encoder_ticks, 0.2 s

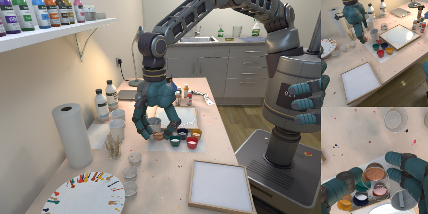R joints 3 67 -14 47 -9 65 71, 899 -321 113, -2 -1 -100, 25 -97 0, 48, tips 0 -39 232, 37 34 234, 0 38 235, -37 139 224. L joints 14 37 -5 99 57 65 -55, 724 103 339, 17 -90 -41, -98 -12 -16, 202, tips 0 120 232, 37 -117 234, 0 -117 234, -37 -117 234. Torso joints 79. Camera 1355 161 571, -62 -63 -46, -70 72 -4
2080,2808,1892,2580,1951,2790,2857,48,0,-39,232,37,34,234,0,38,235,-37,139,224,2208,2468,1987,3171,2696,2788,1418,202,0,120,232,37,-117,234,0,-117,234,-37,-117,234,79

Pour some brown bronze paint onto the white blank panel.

2040,2825,1885,2580,1953,2790,2909,33,0,-36,231,37,33,234,0,33,234,-37,139,224,2209,2468,1987,3172,2696,2788,1417,202,0,120,232,37,-117,234,0,-117,234,-37,-117,234,79
